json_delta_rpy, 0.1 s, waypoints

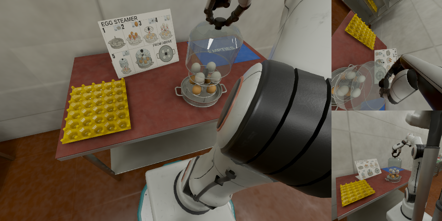R 480 -190 367, 41 -23 -88, 50 87 0, 19, tips 22 38 176, 22 92 178, 10 64 88, -14 61 80, -32 60 72. Base. Camera 12 136 566, 58 -16 -80, -27 -96 0

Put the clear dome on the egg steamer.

{"arm": {"position": {"x": 0.1, "y": 0.1, "z": -4.6}, "rotation": {"roll": 0.2, "pitch": 0.1, "yaw": -0.5}, "grip": 0.02, "thumb": {"thumb_x": 1.3, "thumb_y": 16.9, "thumb_z": -4.4}, "index": {"index_x": 2.7, "index_y": -18.0, "index_z": -5.1}, "middle": {"middle_x": 0.0, "middle_y": -0.9, "middle_z": 0.6}, "ring": {"ring_x": -0.3, "ring_y": -0.4, "ring_z": 0.2}, "little": {"little_x": 0.5, "little_y": 0.0, "little_z": -0.1}}, "base": {"forward": -0.1, "left": -0.3, "turn_left": 0.0}}
